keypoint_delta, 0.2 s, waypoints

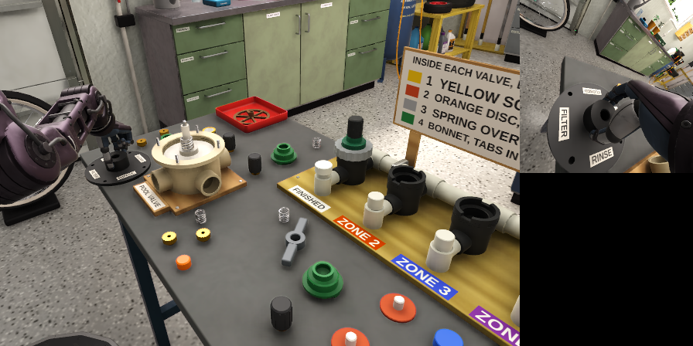R -361 442 799, 0 100 0, 4 0 100, 49, tips 13 8 104, 20 69 105, 5 69 105, -8 34 55, -18 33 50. Base. Camera 471, -2 53 85, 100 5 0

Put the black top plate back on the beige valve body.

R500497501502500517500500483t501521497i499491499m500492498r500500497l501500498 B500500500
